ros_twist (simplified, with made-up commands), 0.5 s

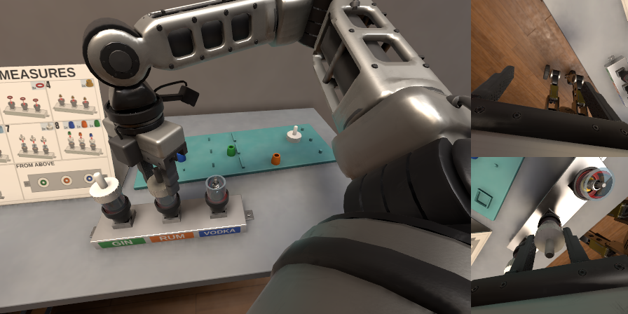R 361 -155 1014, 0 0 -100, -97 -23 0, 44. L 452 251 1179, 0 0 -100, 0 -100 0, 110. Base. Head -47 41. Camera 97 -62 1284, 51 -56 -65, -74 -68 0

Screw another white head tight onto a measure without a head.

right_twist: {linear: {x: 0.000, y: 0.000, z: 0.000}, angular: {x: 0.00, y: 0.00, z: 0.64}}
right_gripper: {position: 0.054}
left_twist: {linear: {x: 0.000, y: 0.000, z: 0.000}, angular: {x: 0.00, y: 0.00, z: 0.00}}
left_gripper: {position: 0.110}
cmd_vel: {linear: {x: 0.000, y: 0.000}, angular: {z: 0.000}}
head: {pan: 0.00, tilt: 0.00}
